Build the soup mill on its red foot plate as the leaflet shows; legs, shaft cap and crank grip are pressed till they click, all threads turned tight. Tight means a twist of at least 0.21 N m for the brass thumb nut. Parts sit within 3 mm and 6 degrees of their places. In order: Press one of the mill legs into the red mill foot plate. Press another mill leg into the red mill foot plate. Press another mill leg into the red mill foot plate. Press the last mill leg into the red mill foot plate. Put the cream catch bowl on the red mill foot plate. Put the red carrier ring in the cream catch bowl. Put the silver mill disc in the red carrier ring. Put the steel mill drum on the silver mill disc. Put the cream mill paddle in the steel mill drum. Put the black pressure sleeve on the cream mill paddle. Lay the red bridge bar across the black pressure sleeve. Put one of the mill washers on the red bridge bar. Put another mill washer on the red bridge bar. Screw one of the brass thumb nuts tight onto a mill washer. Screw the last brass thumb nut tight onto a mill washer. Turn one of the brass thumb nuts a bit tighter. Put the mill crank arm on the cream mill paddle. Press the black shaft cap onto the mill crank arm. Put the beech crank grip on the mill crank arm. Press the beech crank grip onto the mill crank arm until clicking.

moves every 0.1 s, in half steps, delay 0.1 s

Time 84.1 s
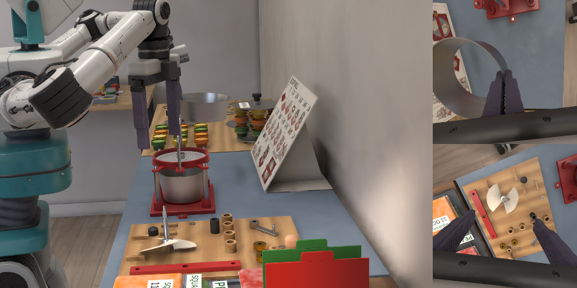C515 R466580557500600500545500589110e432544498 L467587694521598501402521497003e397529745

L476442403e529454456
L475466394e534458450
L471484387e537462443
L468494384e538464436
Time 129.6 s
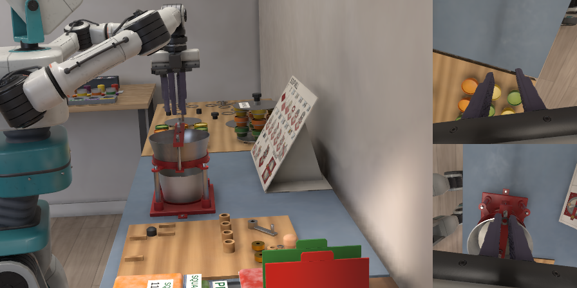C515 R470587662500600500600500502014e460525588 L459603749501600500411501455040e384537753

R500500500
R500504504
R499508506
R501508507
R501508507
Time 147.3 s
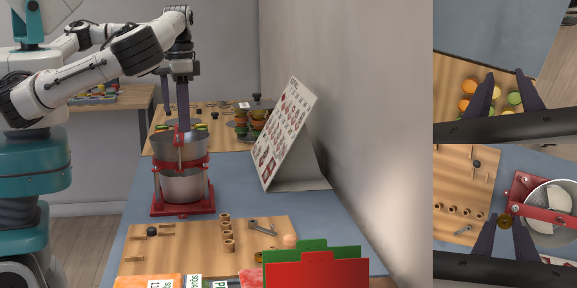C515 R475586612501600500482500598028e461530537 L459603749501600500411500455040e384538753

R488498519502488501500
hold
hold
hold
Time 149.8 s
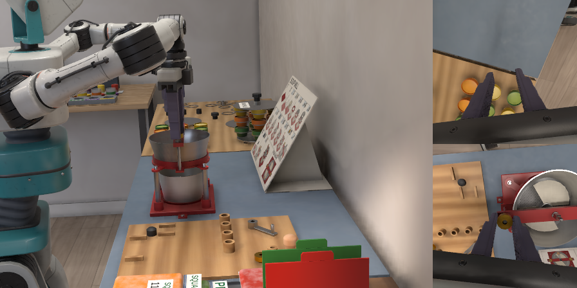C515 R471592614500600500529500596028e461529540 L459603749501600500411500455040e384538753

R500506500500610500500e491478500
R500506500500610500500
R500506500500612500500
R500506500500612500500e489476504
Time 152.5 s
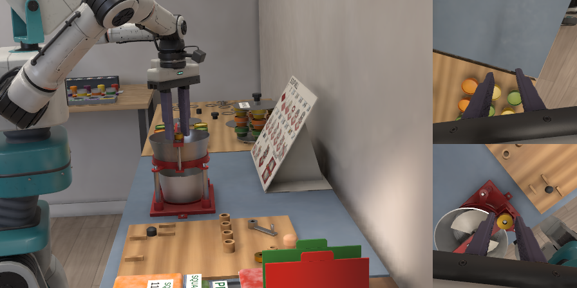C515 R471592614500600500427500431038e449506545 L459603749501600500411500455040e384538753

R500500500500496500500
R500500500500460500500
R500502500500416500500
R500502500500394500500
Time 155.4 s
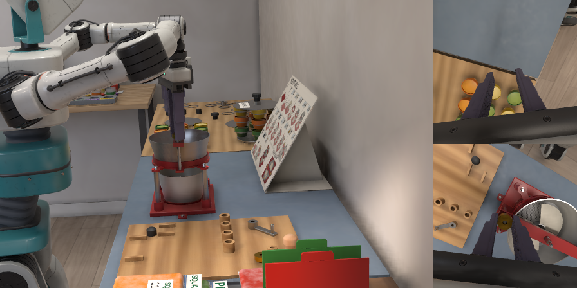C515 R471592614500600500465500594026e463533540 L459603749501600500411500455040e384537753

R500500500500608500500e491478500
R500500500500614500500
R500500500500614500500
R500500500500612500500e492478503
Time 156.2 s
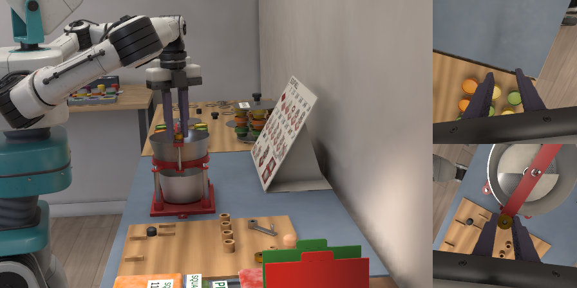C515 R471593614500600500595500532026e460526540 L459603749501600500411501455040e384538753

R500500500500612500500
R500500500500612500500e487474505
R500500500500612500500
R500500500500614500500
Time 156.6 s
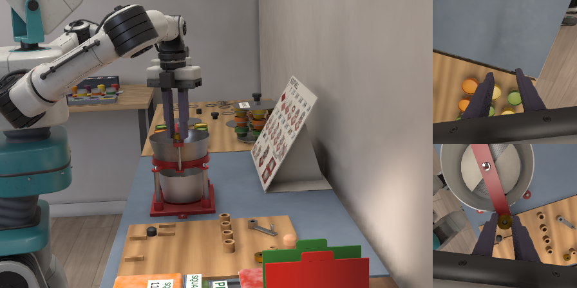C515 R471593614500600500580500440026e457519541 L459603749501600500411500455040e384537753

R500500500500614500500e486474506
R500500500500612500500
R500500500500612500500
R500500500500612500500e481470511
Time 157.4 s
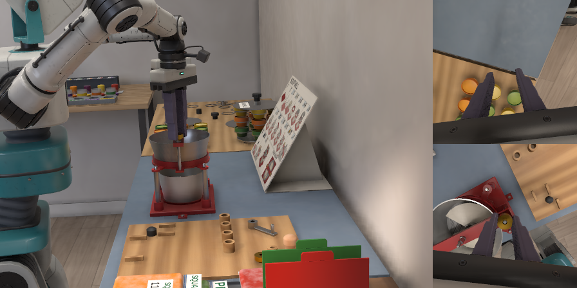C515 R471593614500600500432500427026e450507544 L459603749501600500411500455040e384538753

hold
R500500500500500500500
R500500500500500500510
hold
hold
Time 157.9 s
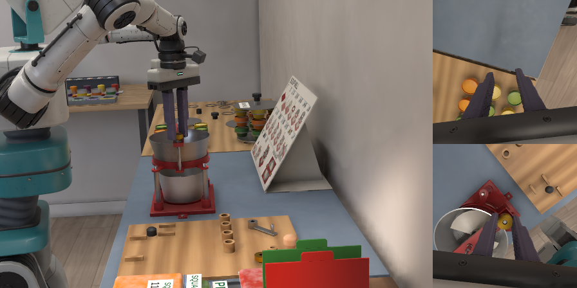C515 R471593614500600500427500431026e450507544 L459603749501600500411500455040e384538753

hold
R500500500500496500500
R500500500500462500500
R500500500500418500500e513518493
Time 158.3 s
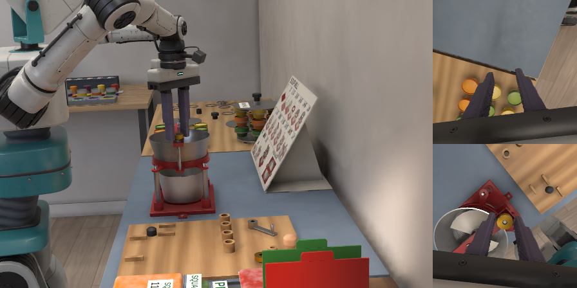C515 R471593614500600500428500430036e450507544 L459603749501600500411501455040e384538753

R500500500500394500500
R500500500500388500500
R500500500500388500500
R500500500500388500500e515524492
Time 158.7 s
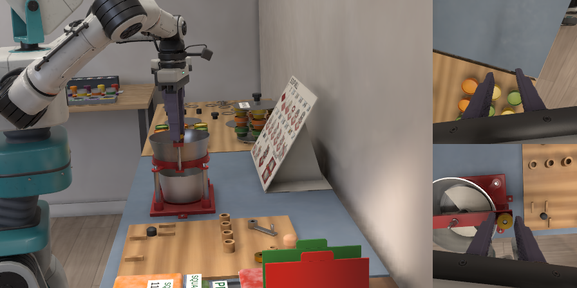C515 R471593614500600500504500400036e454515542 L459603749501600500411500455040e384538753

R500500500500388500500
R500500500500388500500
R500502500500388500500e512524495
R500500500500388500500
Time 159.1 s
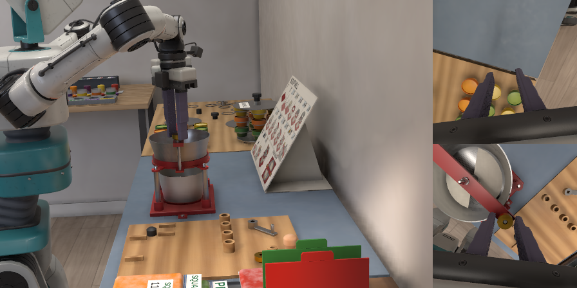C515 R471593614500600500571500429036e457519541 L459603749501600500411501455040e384537753

R500500500500388500500
R500500500500390500500e510522498
R500500500499390502500
R500500500499388502500
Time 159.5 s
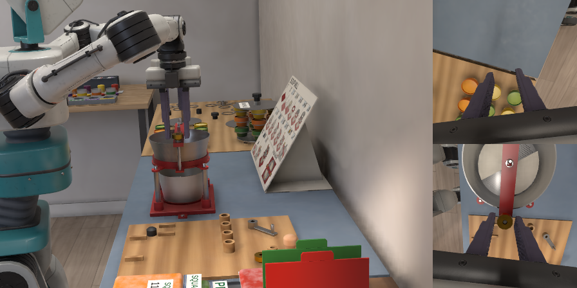C515 R471593614500600500598500517036e460525540 L459603749501600500411500455040e384538753

R500500500500388500500e508518497
R500500500500388500500
R500500500500388500500
R500502500500388500500e507518499
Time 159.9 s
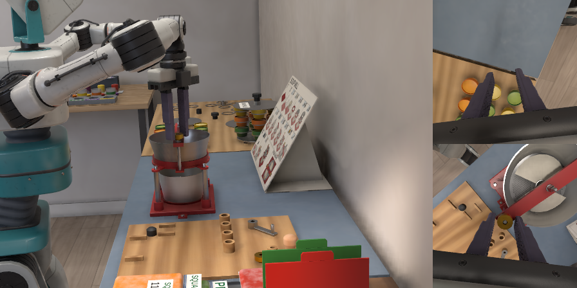C515 R471592614500600500560500580036e461529540 L459602749501600500411501455040e384537753

R500502500500388500500
R500500500500388500500
R500500500500388500500e505516503
R500500500500392500464
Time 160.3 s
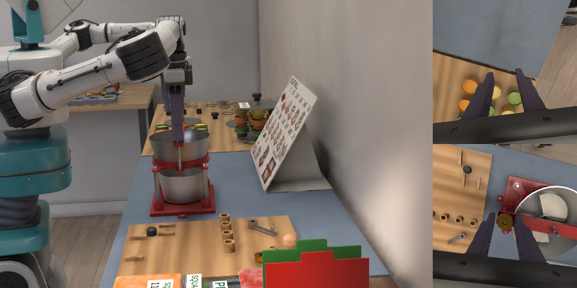C515 R471593614500600500479500598036e463533540 L459603749501600500411501455040e384537753

R500500500500428500500
R500500500500472500500
hold
R500500500
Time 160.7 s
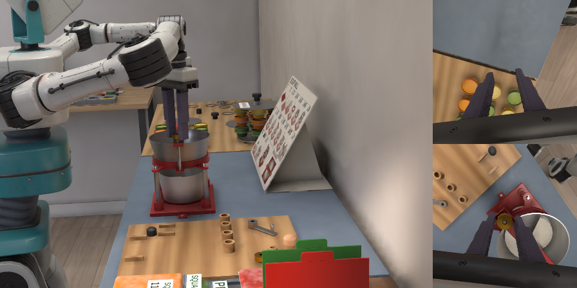C515 R471593614500600500431500573036e464536540 L459603749501600500411500455040e384538753

hold
R500500500500504500500
R500500500500538500500
R500500500500582500500e494482499
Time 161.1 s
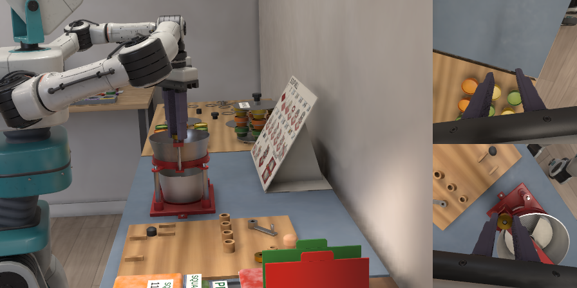C515 R471593614500600500432500573026e464536540 L459603749501600500411500455040e384538753

R500500500500606500500
R500500500500612500500
R500500500500612500500e493480501
R500500500500612500500
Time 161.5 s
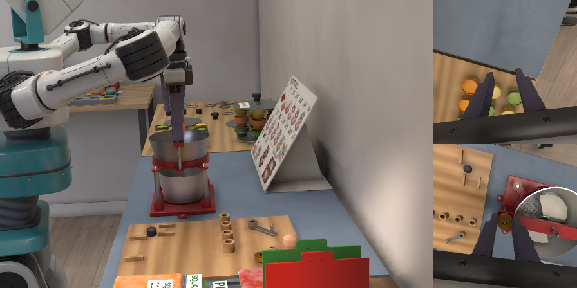C515 R471593614500600500498500600026e463532540 L459603749501600500411500455040e384538753

R500500500500612500500
R500500500500612500500e492478503
R500500500500612500500
R500500500500612500500
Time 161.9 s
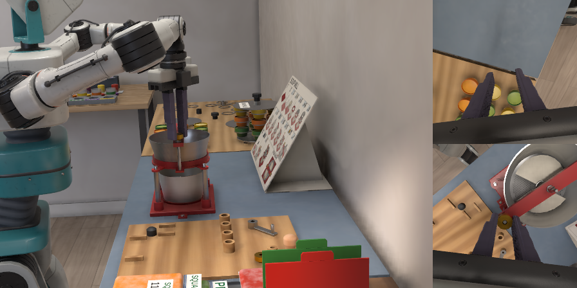C515 R471593614501600500581500559026e460527540 L459602749501600500411501455040e384537753

R500500500500612500500e490478502
R500500500500612500500
R500500500500612500500e487476503
R500500500500612500500
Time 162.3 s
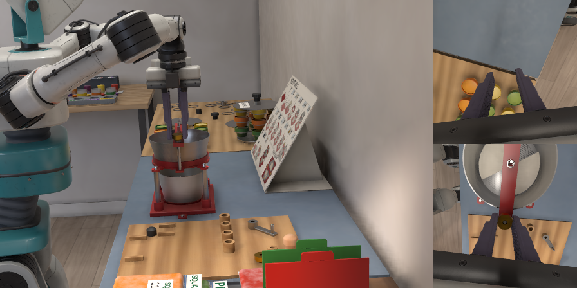C515 R471593614500600500599500488026e459523540 L459603749501600500411500455040e384538753

R500500500500612500500
R500500500500612500500e487472505
R500500500500612500500
R500500500500612500500
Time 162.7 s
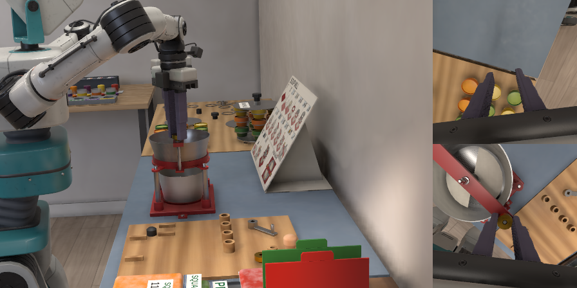C515 R471593614500600500556500417026e456518541 L459602749501600500411501455040e384538753

R500500500500612500500e483472507
R500500500500612500500
R500500500500612500500
R500500500500608500500
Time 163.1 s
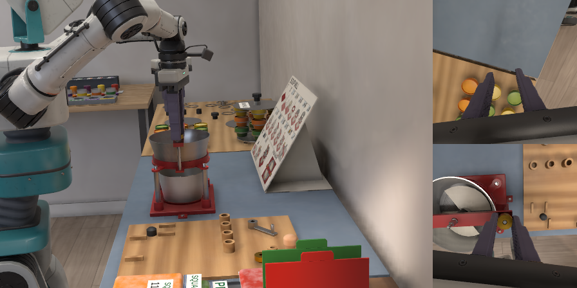C515 R471593614500600500473500404026e453512543 L459603749501600500411500455040e384538753

R500500500500574500500
hold
R500500500500504500500
hold
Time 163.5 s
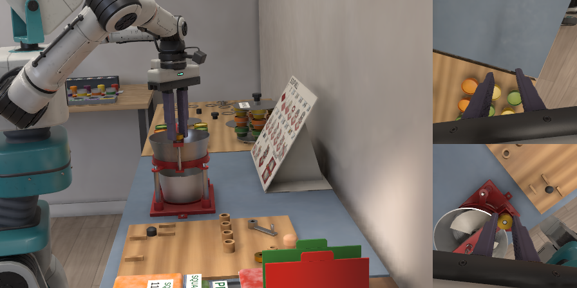C515 R471593614500600500427500431026e450508544 L459603749501600500411500455040e384538753

R500500500500500500510
hold
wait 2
R500500500500496500500
R500500500500462500500e504504497
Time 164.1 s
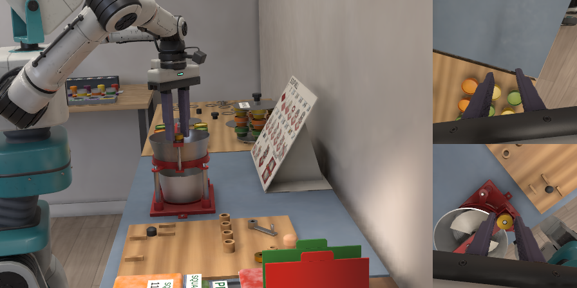C515 R471593614500600500427500431036e450508544 L459603749501600500411500455040e384537753

R500500500500418500500
R500500500500394500500
R500502500500388500500
R500502500500388500500e513526491
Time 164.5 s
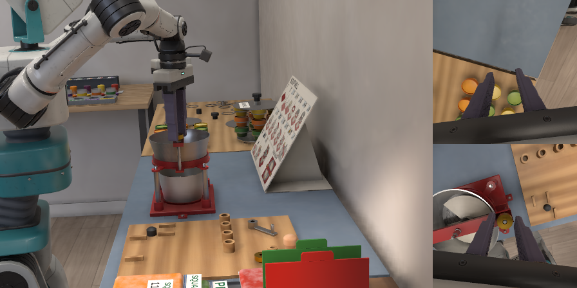C515 R471593614500600500472500404036e453512543 L459603749501600500411501455040e384537753

R500500500500388500500
R500498500500388500500
R500500500500388500500
R500502500500388500500e512522495
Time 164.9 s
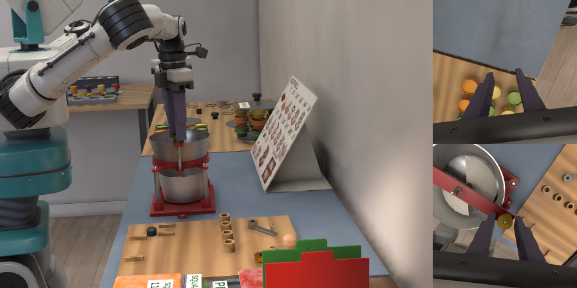C515 R471593614500600500554500416036e456518541 L459603749501600500411500455040e384538753

R500500500500388500500
R500500500500388500500
R500500500500390500500e510520498
R500500500499390502500
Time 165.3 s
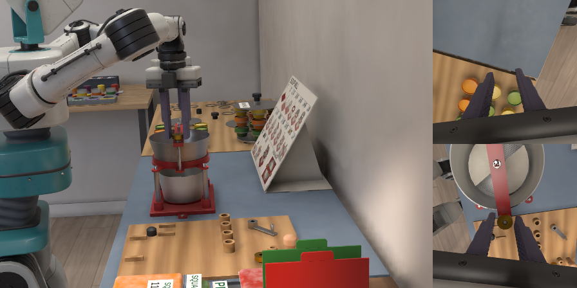C515 R471593614501600500599499486036e459524540 L459603749501600500411501455040e384538753

R500500500499388502500
R500500500500388500500e508520497
R500500500500388500500
R500500500500388500500
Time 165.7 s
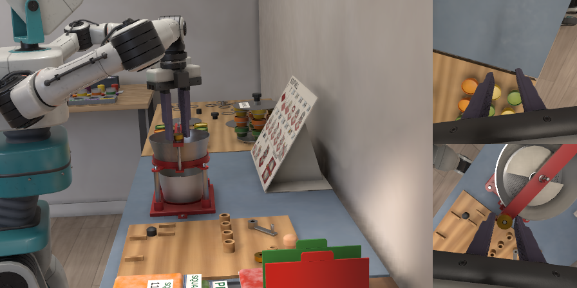C515 R471593614500600500576500565036e461528540 L459603749501600500411500455040e384538753

R500502500500388500500e506516501
R500500500500388500500
R500500500500388500500
R500500500500388500500e505514503
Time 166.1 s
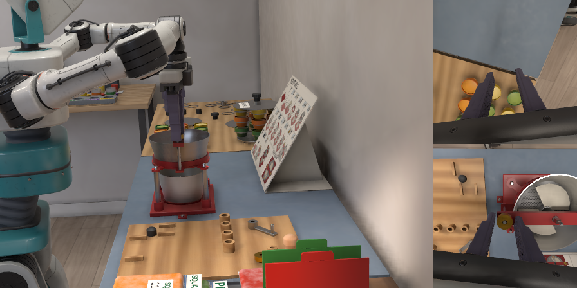C515 R471593614500600500500500600036e463532540 L459603749501600500411500455040e384538753

R500500500500392500464
R500500500498428499500
R500502500498472499500
R500500500500494500500
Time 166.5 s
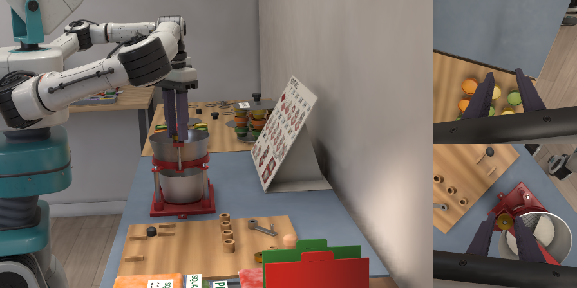C515 R471593614500600500433500574036e464535540 L459603749501600500411500455040e384538753

hold
hold
R500500500500504500500
R500500500500540500500
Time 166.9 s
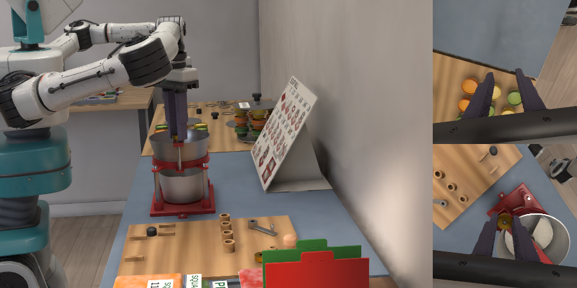C515 R471593614501600500431500572026e464536540 L459603749501600500411500455040e384538753

R500500500500584500500
R498500499500606500500e493480496
R498500499500610500500
R500500500500612500500
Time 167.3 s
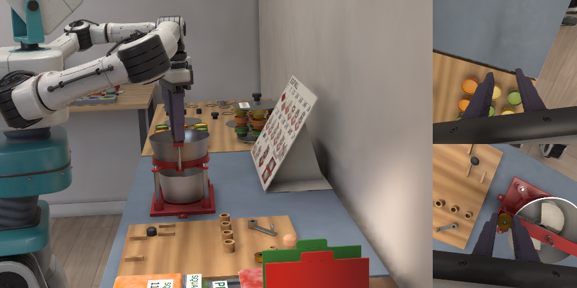C515 R471593614500600500477500597026e463533540 L459603749501600500411500455040e384537753

R500500500500612500500e492480498
R500500500500612500500
R500500500500612500500
R500500500500612500500e489476499
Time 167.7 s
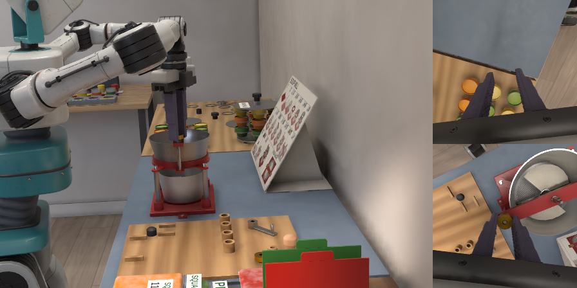C515 R471593614500600500558500581026e462529540 L459603749501600500411500455040e384537753

R500500500500612500500
R500500500500612500500
R500500500500612500500
R500500500500612500500e489476504
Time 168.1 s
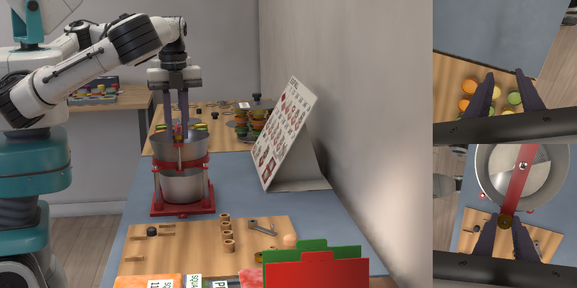C515 R471593614500600500600500509026e459525540 L459603749501600500411500455040e384538753

R500500500500612500500
R500500500500612500500
R500500500498612499500e486474506
R500500500498612499500
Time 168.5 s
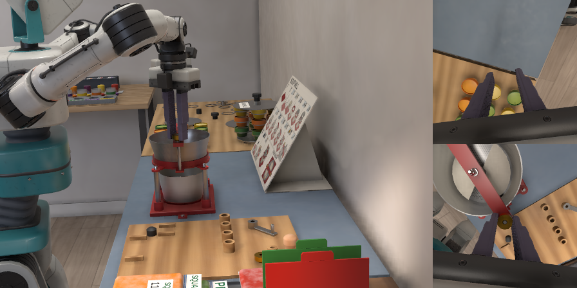C515 R471593614500600500572500431026e457520540 L459603749501600500411501455040e384537753

R500500500498612499500
R500500500498612499500e484470510
R500500500498612499500
R500500500498612499500
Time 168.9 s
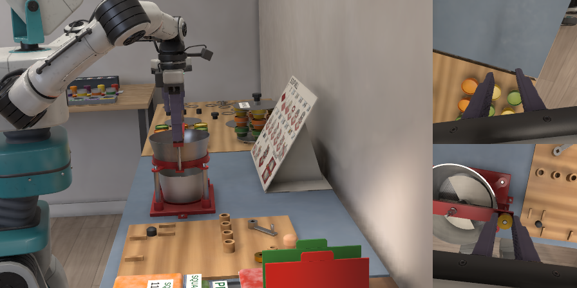C515 R471593614500600500494500400026e454514542 L459602749501600500411500455040e384538753

R500500500500608500500e481468515
R500500500500572500500
R500500500500528500500
hold
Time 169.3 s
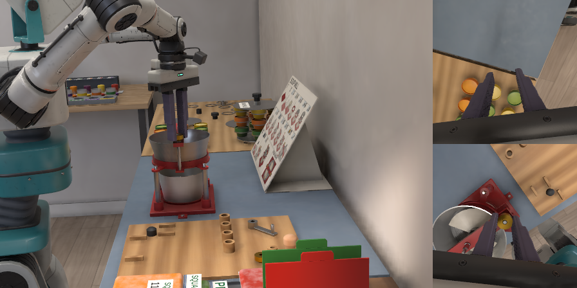C515 R471593614500600500429501429026e450508544 L459602749501600500411501455040e384537753

hold
R500500500500500500510
hold
hold
hold
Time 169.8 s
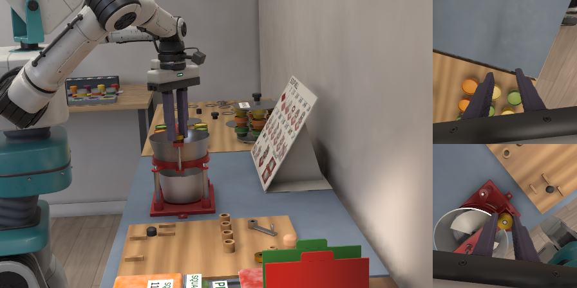C515 R471593614500600500427501431027e450508544 L459603749501600500411500455040e384537753

hold
hold
R500500500500482500500
R500500500500438500500
R501500498500402500500
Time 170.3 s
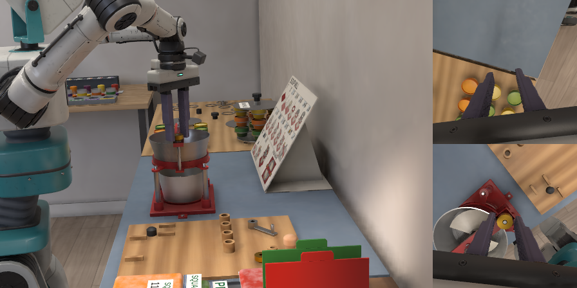C515 R471593614500600500436500423036e451510543 L459603749501600500411501455040e384537753

R501500498500390500500
R500500500500390500500e514524494
R499500502500388500500
R500500500500388500500
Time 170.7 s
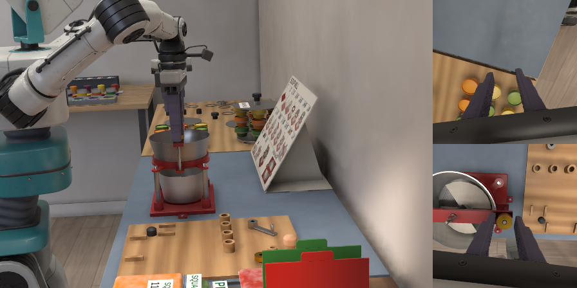C515 R471593614500600500503500400036e454514542 L459603748501600500411500455040e384537753

R500500500500388500500
R500500500500388500500e513522497
R500500500500388500500
R500502500500388500500
